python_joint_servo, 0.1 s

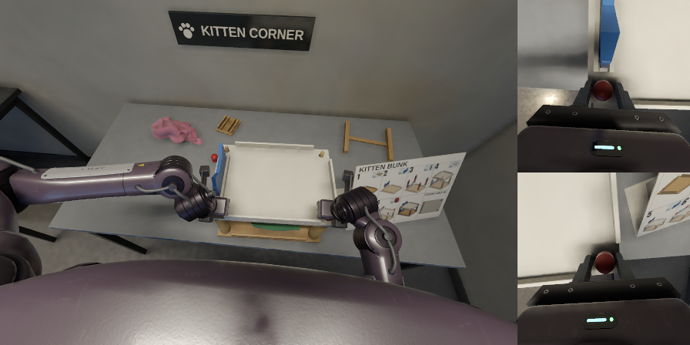R joints -23 4 -2 124 -23 -86 27, 377 -189 246, 26 0 -97, 0 -100 0, 43. L joints 56 55 -92 125 -62 -50 146, 366 168 248, 34 -1 -94, -1 -100 0, 43. Torso joints 943. Base. Camera 122 8 879, 52 5 -85, 10 -100 0
right.servo_j([-0.398, 0.067, -0.042, 2.171, -0.405, -1.504, 0.479])
right.gripper.move(0.043)
left.servo_j([0.985, 0.961, -1.600, 2.175, -1.090, -0.866, 2.556])
left.gripper.move(0.043)
torso.move(0.943)
base.move(0.000, 0.000, 0.000)

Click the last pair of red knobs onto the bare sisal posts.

right.servo_j([-0.397, 0.062, -0.038, 2.173, -0.407, -1.508, 0.474])
left.servo_j([0.990, 0.963, -1.592, 2.184, -1.111, -0.861, 2.573])
